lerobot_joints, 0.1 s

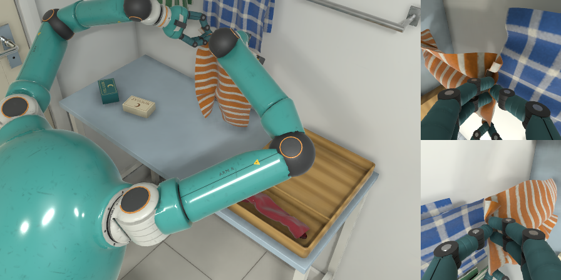R joints 134 69 -63 107 -108 71 65, 628 -77 340, 77 32 -55, -58 0 -81, 0, tips 0 -6 146, 12 5 147, -12 5 147. L joints 132 66 -60 107 -111 73 66, 626 58 343, 78 -33 -54, 57 0 82, 0, tips 0 7 145, 12 -4 146, -12 -5 145. Torso joints 308. Base. Camera -224 -683 966, 56 47 -68, 65 -76 1
{"right_j1.pos": 134.0, "right_j2.pos": 69.4, "right_j3.pos": -63.2, "right_j4.pos": 107.3, "right_j5.pos": -107.9, "right_j6.pos": 71.4, "right_j7.pos": 64.9, "right_grip.pos": 0, "right_thumb_x.pos": 0.0, "right_thumb_y.pos": -6.0, "right_thumb_z.pos": 145.6, "right_index_x.pos": 11.5, "right_index_y.pos": 5.0, "right_index_z.pos": 146.6, "right_middle_x.pos": -11.5, "right_middle_y.pos": 5.4, "right_middle_z.pos": 146.7, "left_j1.pos": 131.9, "left_j2.pos": 66.0, "left_j3.pos": -59.5, "left_j4.pos": 107.2, "left_j5.pos": -110.7, "left_j6.pos": 73.5, "left_j7.pos": 65.9, "left_grip.pos": 0, "left_thumb_x.pos": 0.0, "left_thumb_y.pos": 7.1, "left_thumb_z.pos": 144.8, "left_index_x.pos": 11.5, "left_index_y.pos": -3.7, "left_index_z.pos": 146.4, "left_middle_x.pos": -11.5, "left_middle_y.pos": -5.2, "left_middle_z.pos": 144.9, "t1.pos": 308.4, "forward.pos": 0.0, "left.pos": 0.0, "turn_left.pos": 0.0}

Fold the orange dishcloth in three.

{"right_j1.pos": 134.3, "right_j2.pos": 69.8, "right_j3.pos": -62.3, "right_j4.pos": 107.3, "right_j5.pos": -109.4, "right_j6.pos": 70.4, "right_j7.pos": 64.3, "right_grip.pos": 0, "right_thumb_x.pos": 0.0, "right_thumb_y.pos": 6.9, "right_thumb_z.pos": 139.1, "right_index_x.pos": 11.5, "right_index_y.pos": -5.1, "right_index_z.pos": 142.5, "right_middle_x.pos": -11.5, "right_middle_y.pos": -4.8, "right_middle_z.pos": 142.0, "left_j1.pos": 132.2, "left_j2.pos": 66.5, "left_j3.pos": -58.7, "left_j4.pos": 107.0, "left_j5.pos": -111.8, "left_j6.pos": 72.2, "left_j7.pos": 64.3, "left_grip.pos": 0, "left_thumb_x.pos": 0.0, "left_thumb_y.pos": -4.4, "left_thumb_z.pos": 139.1, "left_index_x.pos": 11.5, "left_index_y.pos": 5.1, "left_index_z.pos": 142.6, "left_middle_x.pos": -11.5, "left_middle_y.pos": 0.0, "left_middle_z.pos": 142.9, "t1.pos": 308.4, "forward.pos": 0.0, "left.pos": 0.0, "turn_left.pos": 0.0}
